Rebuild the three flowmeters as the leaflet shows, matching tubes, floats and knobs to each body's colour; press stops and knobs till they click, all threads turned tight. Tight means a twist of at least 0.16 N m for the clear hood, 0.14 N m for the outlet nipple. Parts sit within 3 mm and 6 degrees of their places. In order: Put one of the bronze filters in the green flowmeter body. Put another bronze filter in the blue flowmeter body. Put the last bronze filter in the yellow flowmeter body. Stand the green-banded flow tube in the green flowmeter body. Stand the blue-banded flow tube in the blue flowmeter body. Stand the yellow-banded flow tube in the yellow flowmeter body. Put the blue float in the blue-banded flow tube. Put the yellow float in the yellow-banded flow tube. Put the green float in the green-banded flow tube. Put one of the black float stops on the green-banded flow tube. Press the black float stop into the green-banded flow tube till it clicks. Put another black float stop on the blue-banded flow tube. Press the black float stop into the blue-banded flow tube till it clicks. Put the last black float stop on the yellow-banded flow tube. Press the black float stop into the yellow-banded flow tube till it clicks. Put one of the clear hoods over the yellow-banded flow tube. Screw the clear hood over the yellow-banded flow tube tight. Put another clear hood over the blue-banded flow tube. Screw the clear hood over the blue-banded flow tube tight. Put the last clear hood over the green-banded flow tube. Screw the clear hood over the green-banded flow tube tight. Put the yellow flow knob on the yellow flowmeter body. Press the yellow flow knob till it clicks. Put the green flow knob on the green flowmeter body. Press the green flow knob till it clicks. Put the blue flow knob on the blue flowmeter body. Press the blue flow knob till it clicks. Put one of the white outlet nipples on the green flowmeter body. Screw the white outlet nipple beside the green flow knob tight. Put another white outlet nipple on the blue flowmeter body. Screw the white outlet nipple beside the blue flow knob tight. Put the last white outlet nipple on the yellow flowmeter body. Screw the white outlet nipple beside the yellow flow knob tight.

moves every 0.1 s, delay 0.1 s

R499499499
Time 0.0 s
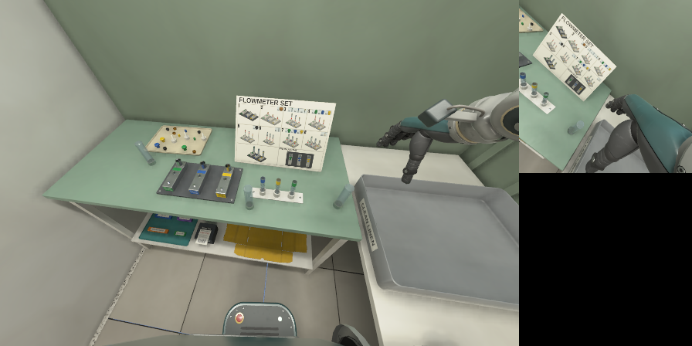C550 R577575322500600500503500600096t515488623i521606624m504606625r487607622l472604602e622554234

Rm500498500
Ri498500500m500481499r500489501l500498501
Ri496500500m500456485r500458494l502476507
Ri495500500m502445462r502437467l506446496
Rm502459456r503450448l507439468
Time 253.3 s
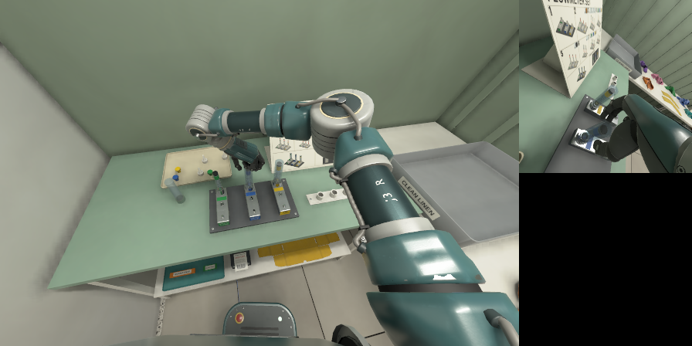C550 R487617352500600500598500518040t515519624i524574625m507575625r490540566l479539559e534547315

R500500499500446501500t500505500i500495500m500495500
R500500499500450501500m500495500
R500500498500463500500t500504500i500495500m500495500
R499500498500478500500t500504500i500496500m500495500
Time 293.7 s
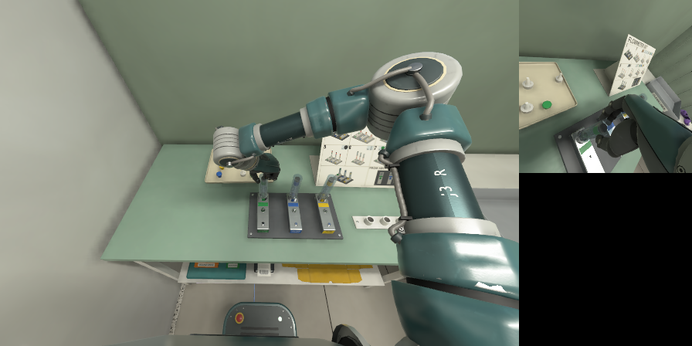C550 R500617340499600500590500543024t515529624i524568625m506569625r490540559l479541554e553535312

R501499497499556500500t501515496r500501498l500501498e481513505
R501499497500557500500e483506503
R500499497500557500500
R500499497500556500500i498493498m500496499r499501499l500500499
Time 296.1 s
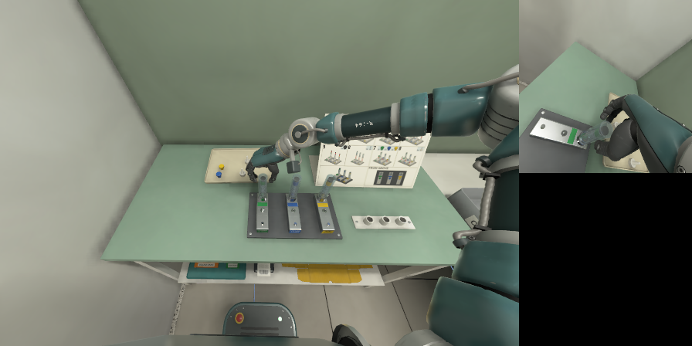C550 R500617340499600499403500523039t513519625i524573625m506574625r490542558l478541553e584529297

R498500499501481499500t501500500
R499500499500462499500r500500503l500500503
R500500500500449500500r500500502l500500502
R499499500500445501500r500500502
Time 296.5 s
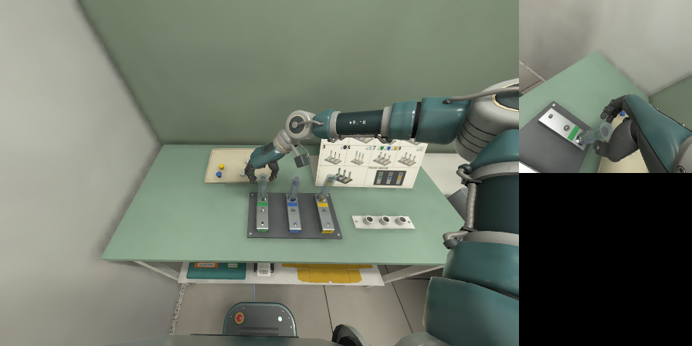C550 R500617340501600500401501488040t515519624i524574625m506574625r490540563l478540557e584537300

R498499499500445501500r500500502l501500501
R498499498499445500500r500500502l501500501
R498500498500444499500
R498500499500444499500l500499501
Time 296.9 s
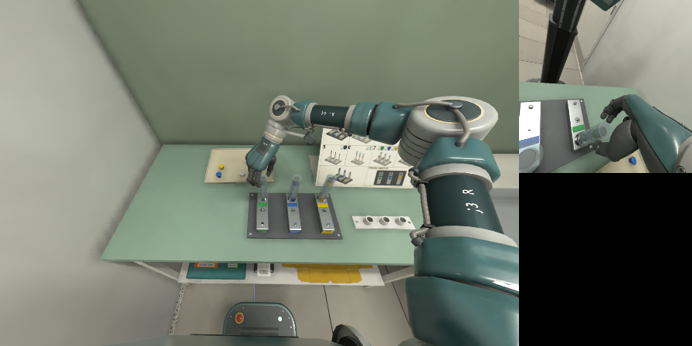C550 R500617340499600500438499421040t515519624i524574625m506574625r490540565l479540559e573548308

R499499499500445499500
R499499499500445499500e456497510
R499500499500444499500
R499500499501444499500
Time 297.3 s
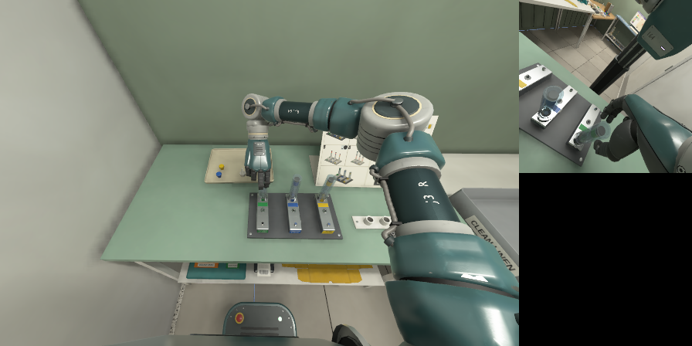C550 R500617340499600499512500401040t515519624i524574625m506574625r490540566l478539560e555549314

R499499499501445499500
R500499499501445499500
R500500499501444499500e488484499
R499500499501444499500
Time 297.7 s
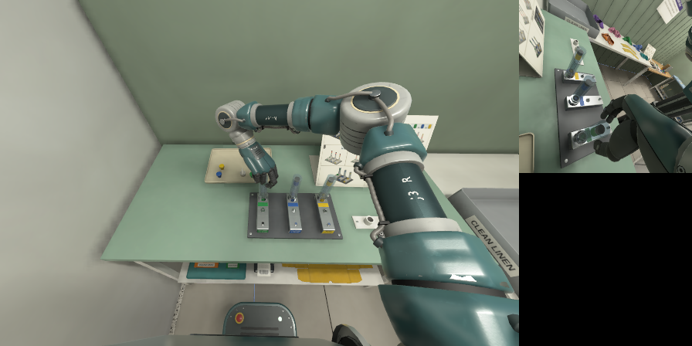C550 R500617340499600499579500439040t515519624i524574625m506574625r490540566l478539560e546546315

R499499499501445499500
R499499499500445500500
R500499499500445500500
R500500499500445500500
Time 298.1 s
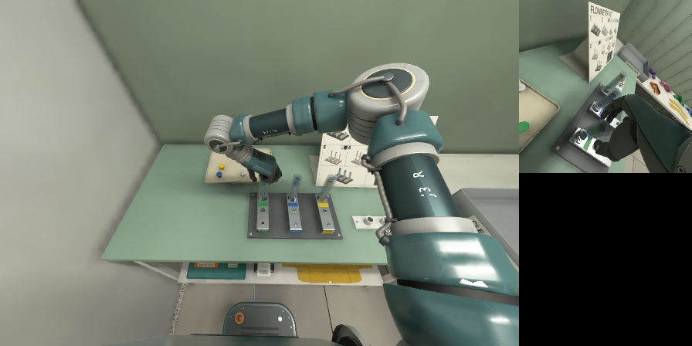C550 R500617340499600499599501513040t515519624i524574625m506574625r490540566l478539560e546539314

R500500499500446500500e526482491
R499500499500446500500
R499499498500445500500
R499500498500445500500t500502500m500499500
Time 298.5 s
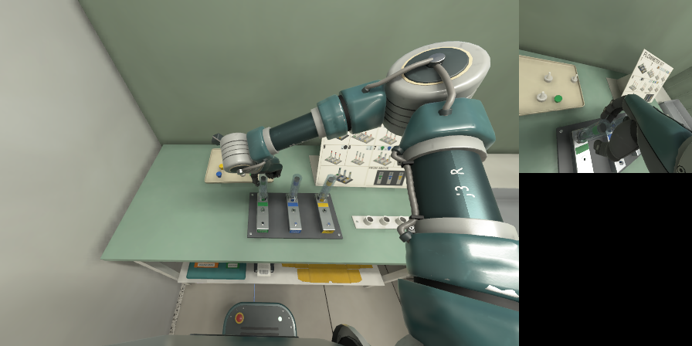C550 R500617340500600499561501579040t515519624i524574625m506574625r490540566l478539560e556532311

R499500499500445501500t500505500i500496500m500496500
R499500499500446501500e545497479
R499499499501457501500t500505500i500496500m500496500
R499500499501472501500t500504500i500496500m500496500
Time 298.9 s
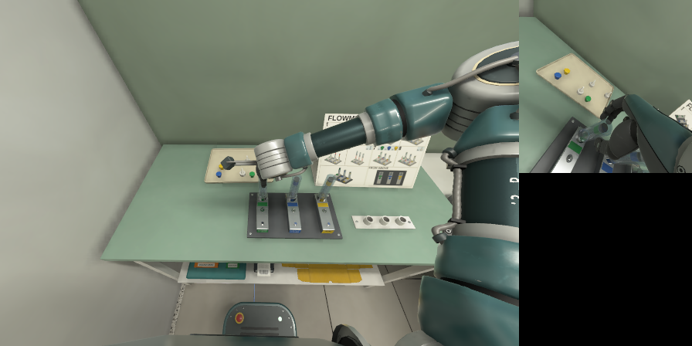C550 R500617340500600500488501599032t515523624i524571625m506571625r490540566l478539560e573529304

R498500499500486501500t500504500i500501500m500501500
Rt500504500
R498500498500499500500t500505500
R499500499t500505500
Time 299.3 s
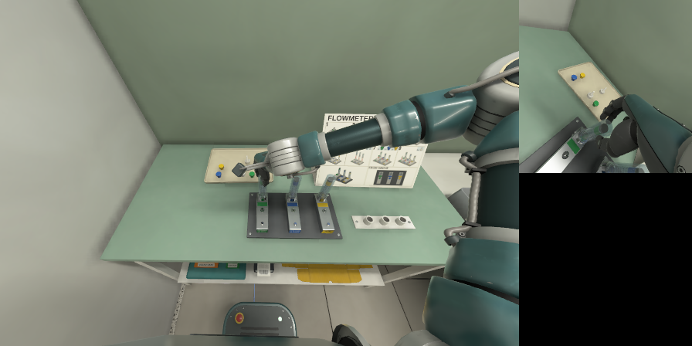C550 R500617340500600500470500595029t515528625i524571625m506572625r490540566l478539560e579529300

R499500500500502500500t501502499i500499500m500498500
R499500500499518500500t501507498i500496500m500495499r500500498l501500498
R499500500499539500500t502513496i499493499m500492498r500500497
R498500500500553499500t502515496l501501497e459501521
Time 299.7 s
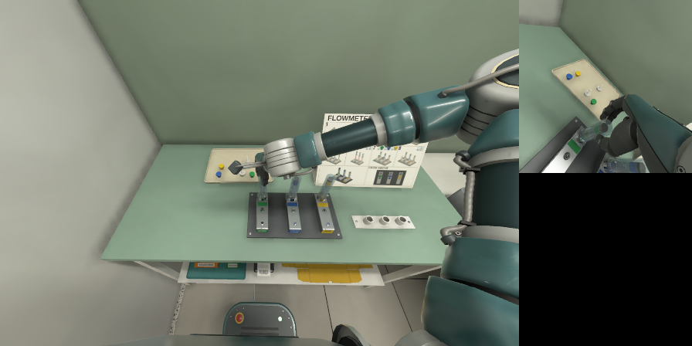C550 R500617340500600499486501599026t514530624i524570625m506571625r490540565l479539559e577530302

R499500500501557499500t502515496i499493499m500492498r500500497
R499499499501557499500r500500497l501500497
R500499499500557499500l500500498
R500499499500557499500i499494498r500500497l500500498
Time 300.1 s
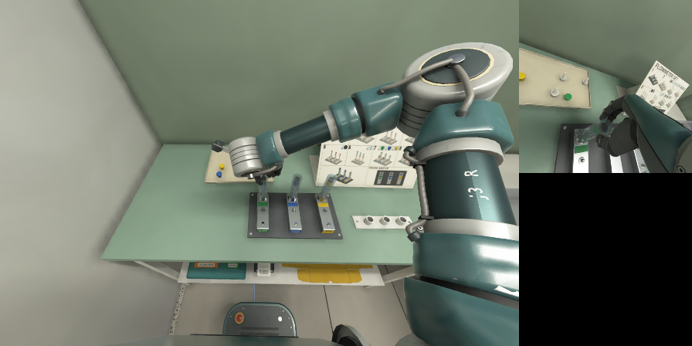C550 R500617340499600500560501580024t515530624i524569625m507570625r490540561l479539555e561532309

R500499499500557499500l500500498e467514510
R501499499500557499500
R501499498500556499500t501516495r500501498l500501498
R501499498500553499500
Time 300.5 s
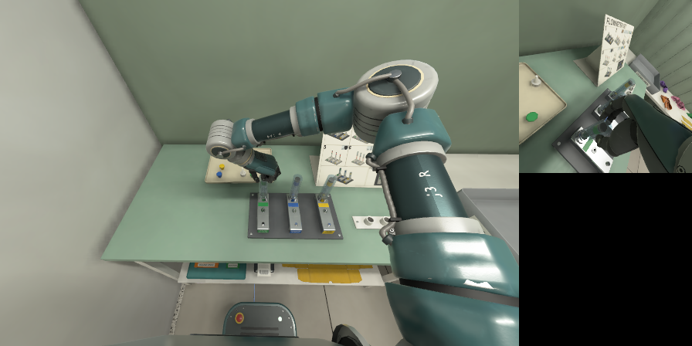C550 R500617340499600500599501511024t515529624i524569625m507569625r490540559l479540553e548538313

R501499497499549500500e488506502
R501499497499545500500t501516495m499494498r500501499l500501499
R501499497500542500500
R501499497500541500500e504508501
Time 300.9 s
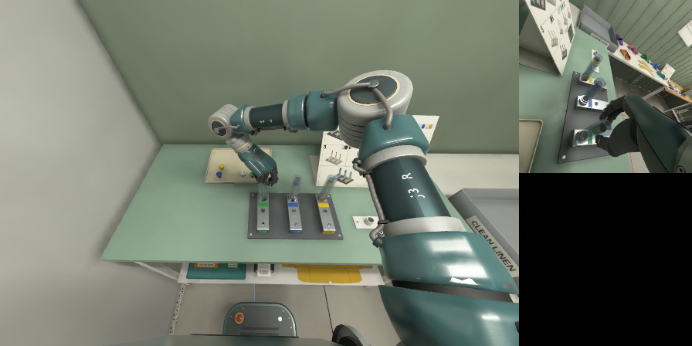C550 R500617340500600500584500446024t516529625i524568625m506568625r490541557l478541552e543541314

R501499496500541500500i499495499m500496498r499501499
R500499496500541500500
R500499496500540500500
R500499496500540500500i499497499m500498499r500501499
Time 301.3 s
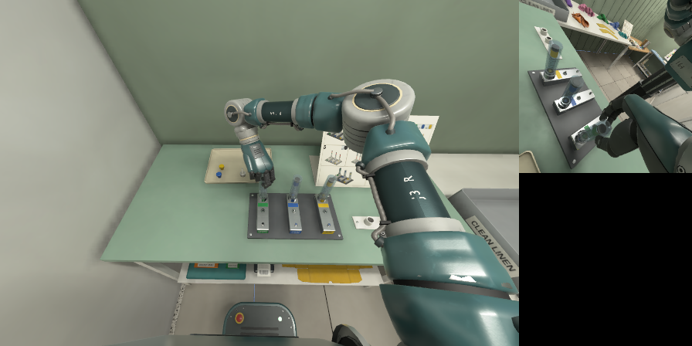C550 R500618340500600500540500409024t515528625i524567625m506567624r490542556l478541551e546545314

R500499496500541501500
R499499496500541501500
R499499496500541501500
R499499496500541500500
